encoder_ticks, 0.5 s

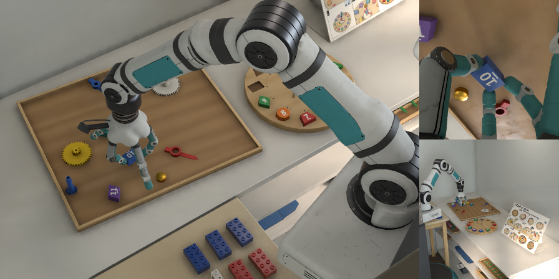R joints -16 43 91 0 45 112, 624 162 53, 0 0 -100, -10 -99 0, 37, tips 0 -25 146, 103 -33 138, 16 22 147, -16 22 146, -102 -33 138. Torso joints 625. Base. Camera -101 772 1316, 38 -48 -79, -77 -64 2
1866,2540,3089,2047,2564,3321,37,0,-25,146,103,-33,138,16,22,147,-16,22,146,-102,-33,138,625,0,0,2048

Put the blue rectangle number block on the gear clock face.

1970,2441,3192,2047,2556,2800,23,0,-11,140,100,-33,140,7,10,141,-8,12,140,-94,-30,143,625,0,0,2048
